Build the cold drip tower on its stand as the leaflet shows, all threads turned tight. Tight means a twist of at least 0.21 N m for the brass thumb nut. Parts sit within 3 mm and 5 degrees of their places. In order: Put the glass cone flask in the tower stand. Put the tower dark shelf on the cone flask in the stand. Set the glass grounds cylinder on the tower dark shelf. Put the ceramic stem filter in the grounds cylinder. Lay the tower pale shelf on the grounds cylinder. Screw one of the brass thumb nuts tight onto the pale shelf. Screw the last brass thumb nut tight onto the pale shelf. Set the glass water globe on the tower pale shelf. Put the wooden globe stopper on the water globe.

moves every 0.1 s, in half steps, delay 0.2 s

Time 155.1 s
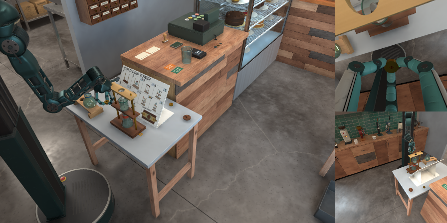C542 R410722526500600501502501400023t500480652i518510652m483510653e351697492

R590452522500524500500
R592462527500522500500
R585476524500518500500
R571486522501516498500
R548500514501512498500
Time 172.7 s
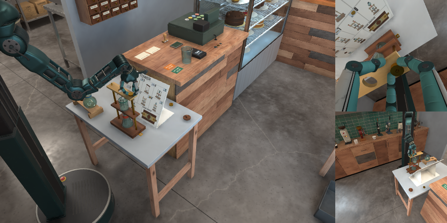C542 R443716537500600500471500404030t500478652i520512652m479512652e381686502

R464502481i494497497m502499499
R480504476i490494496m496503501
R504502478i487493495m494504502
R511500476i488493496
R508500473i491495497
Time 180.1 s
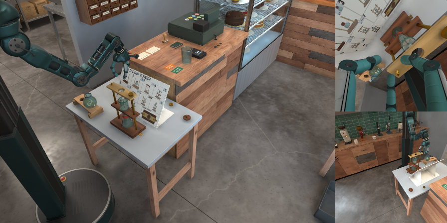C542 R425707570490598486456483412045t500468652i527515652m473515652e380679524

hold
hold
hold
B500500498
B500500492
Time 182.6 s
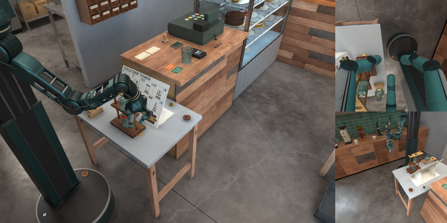C542 R455708464481598500406481473045t500469653i527515652m473515652e391678468

R499500502 B500500461
B500500470
B500500480
R501500502 B500500489
R501500504500498500500 B503500497
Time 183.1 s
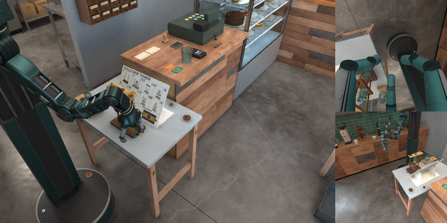C542 R450708443481598503403481487045t500469653i527515652m473515652e388678456

B510500500
B520500501
B530500501
B539500501
B548500500
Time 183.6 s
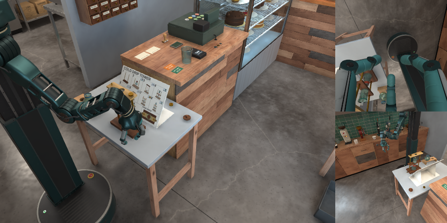C542 R454708440481598503402482487045t500469653i527515652m473515652e390678452

B555500500
B561500500
B566500500
B569500500
B570500500
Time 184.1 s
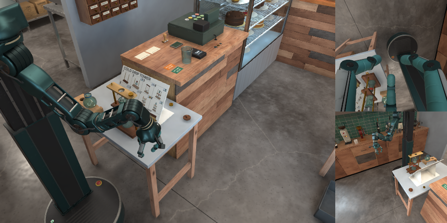C542 R475708421481598503403482487045t500469653i527515652m473515652e410678435

B571500500
B570500500
B567500500
B562500500
B556500500
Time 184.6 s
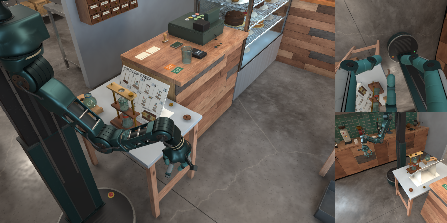C542 R503708396481598503403481487045t500469653i527515652m473515652e438678411

R498498501 B549500500
B541500500
B532500500
B523500500
B513500500
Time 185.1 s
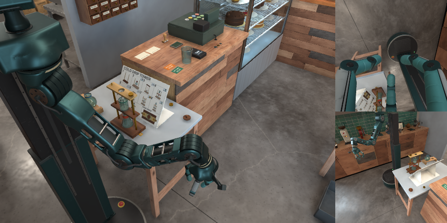C542 R524709378481598504403481487045t500469653i527515652m473515652e459678392

B505500501
B504500505
B507500511
B512500517
B517500522
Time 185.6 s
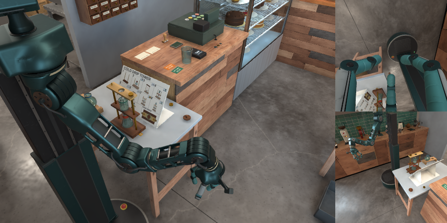C542 R527708376481598503403482487045t500469653i527515652m473515652e465678388

B522501528
R504502499 B527501534
B531501538
B534501542
B538502549
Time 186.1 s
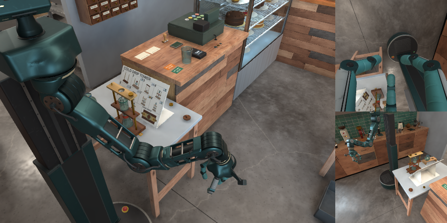C542 R540708383481598501404482477045t500469653i527515652m473515652e474678388

B542502554
B546502557
R504502501 B548503561
B552503567
B555504569
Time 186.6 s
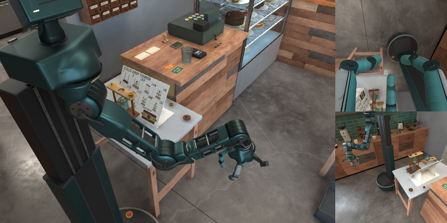C542 R561708398481598498410482459045t500469653i527515652m473515652e495678391

B558504572
B560504576
B562505578
B564505581
B566505582
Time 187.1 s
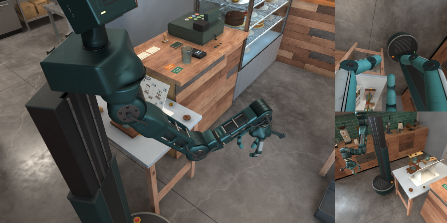C542 R585708426482598493424482437045t500469653i527515652m473515652e523678401

R499500504 B567506583
B568506587
B568506586
B570506585
B570506587
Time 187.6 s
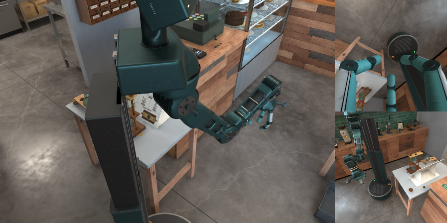C542 R603708465485598487448482417045t500469653i527515652m473515652e551678422

B570506587
B569506587
B568506585
B567506584
B565506582
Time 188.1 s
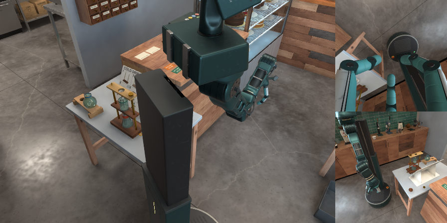C542 R608708510490598483477481404045t500469653i527515652m473515652e572678452

B564506580
B562506577
B560505573
B558505569
B555505567
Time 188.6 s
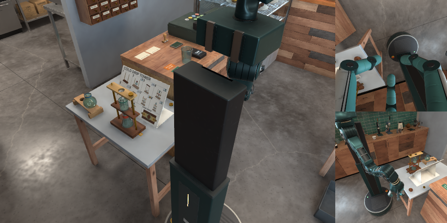C542 R598708551496598481508481402045t500469653i527515652m473515652e582678485

B552504563
R498500499 B549504556
B546503552
R501500498 B542503548
B538502542
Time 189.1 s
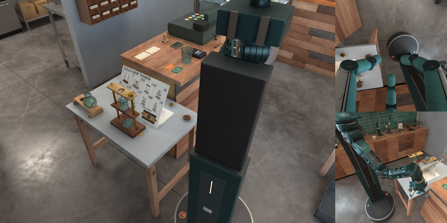C542 R582708581500598480532481407045t500469653i527515652m473515652e583678514

B534502537
B530502532
B526501527
R501498498 B521501519
B517501515
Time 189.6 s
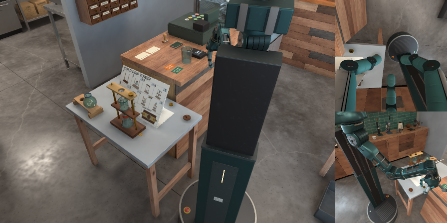C542 R566709599504598481547481414045t500469653i527515652m473515652e578678534

B513501512
B509501508
R501498498 B504500504
hold
hold
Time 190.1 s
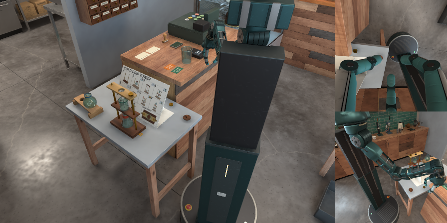C542 R562708605505598481551481416045t500469653i527515652m473515652e577678542

hold
hold
hold
hold
hold
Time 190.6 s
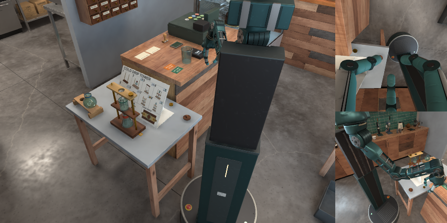C542 R562708605505598481552482416045t500469653i527515652m473515652e577678542

hold
hold
R500504500
R500512500e500512500
R500524500e500526500
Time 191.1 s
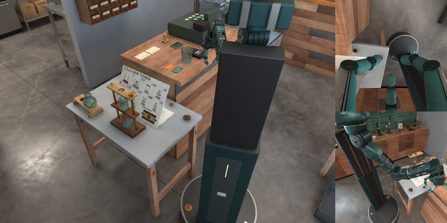C542 R562708605505598481552482416045t500469653i527515652m473515652e577678542

R500536500e500538500
R500546500e501542498
R500552500e501544496
R500546500e501542498
R500540500e500542500
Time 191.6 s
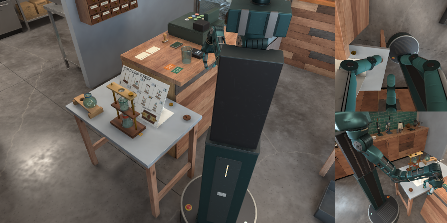C542 R562717605505598481552481416045t500469653i527515652m473515652e577685542

R500540500e499542502
R500542500e500544500
R500544500e500544500
R500544500e500544500
R500544500e500544500
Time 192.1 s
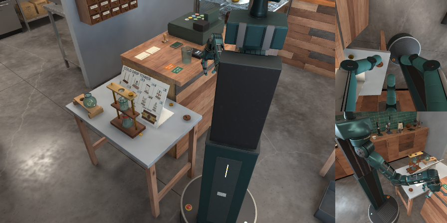C542 R562729605505598481552481416045t500469653i527515652m473515652e577697542

R500542500e500544500
R500542500e500544500
R500544500e500544500
R500544500e500544500
R500542500e500544500
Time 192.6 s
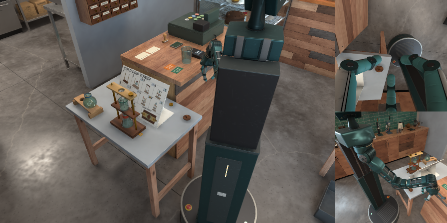C542 R562741605505598481552481416045t500469653i527515652m473515652e577708542

R500544500e500544500
R500542500e500542500
R500538500e500540500
R500528500e499538504
R500516500e499526504
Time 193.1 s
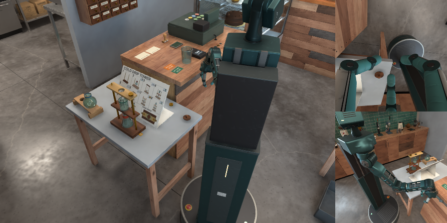C542 R562752605505598481552481416045t500469653i527515652m473515652e577720542

hold
hold
hold
hold
hold
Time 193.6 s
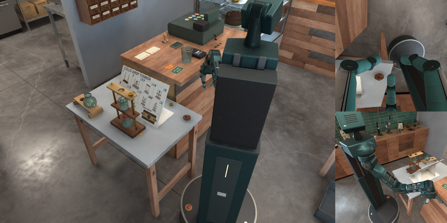C542 R562755605505598481552482416045t500469653i527515652m473515652e576725543

R483506487504496499500t500503500i498499501m502499501
R462512472511490497500t500508497i492495497m508495497
R439518458519484499500t500503499i499499500m501499500
R423520451522480504500t500506498i493496497m507496497
R413522448518476509500t500498502i502501502m498501502
R410524451511474512500t500498501i502501501
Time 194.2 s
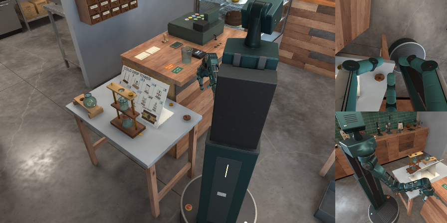C542 R555757600507599489557487419035t500474651i522513651m478513651e574730536

R408524457505472510500
R405524462502470509500
R403524470500466506500
R404524479501466502500
R409526492500466500500
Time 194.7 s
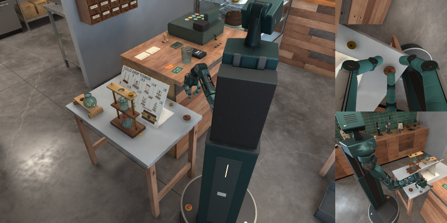C542 R530763588500600500575500434039t500472652i524514652m476514653e568736523

R419530506501470498500
R433534524501474498500
R445538538503476497500
R453544553507478498500
R462548560509482498500
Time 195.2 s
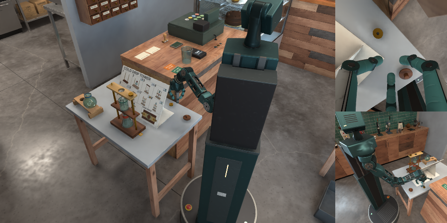C542 R508771588501600500591499459039t500472652i524514652m476514653e558731527

R474546549508488500500
R487536530506494500500
R496522513504498501500
hold
hold
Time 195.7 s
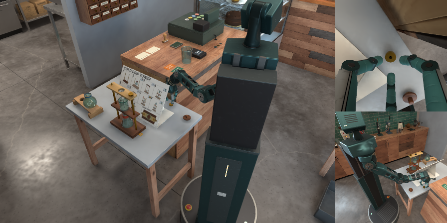C542 R499782600503600505596499472039t500472652i524514652m476514653e551722537

hold
R502520499502498501500
R502540499
R501544498
R500532500
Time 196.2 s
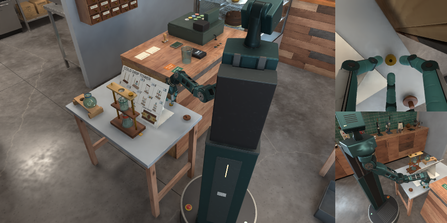C542 R499784600502600507596500473039t500472652i524514652m476514653e551722537

R500520500
hold
hold
Rt500502500i498499500m502499500
Rt500504500i496498500m504497500
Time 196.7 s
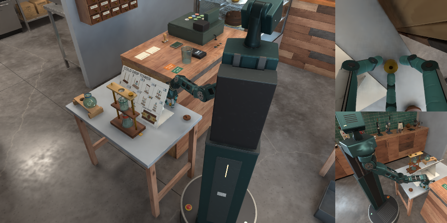C542 R499792600502600507596500473039t500472652i524514652m476514653e551721537

Rt500504500
Rt500504500i496498500m504497500
Rt500504500i496498500m504497500
Rt500504500i496498500m504498500
Rt500504500i496498500m504497500
Rt500501500i499499500m502499500
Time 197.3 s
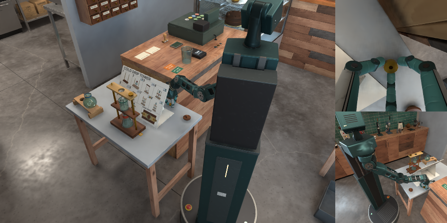C542 R499792600502600507596500473028t500477652i520511652m481511652e551721537

Rt500504498i494496497m507496497
Rt500508496i489494494m512493494
Rt500511495i486492493m514492492
hold
Ri488493494
hold
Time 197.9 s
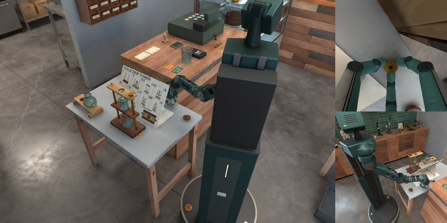C542 R499792600502600507596500473024t500479652i518510652m483510652e551721537

hold
R500484500
R501468498
R503452488500496500500
R509444476498490499500
R515436461496486501500
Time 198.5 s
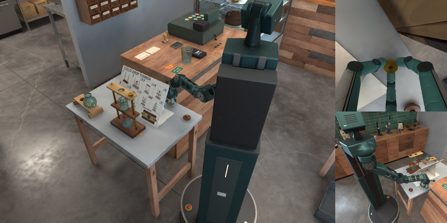C542 R499789600502600507596500473023t500479652i517510652m483510652e552722537

R523432450496484501500
R532424453496490501500
R537416467496500501500
R534410483494510500500
R528406498494514500500
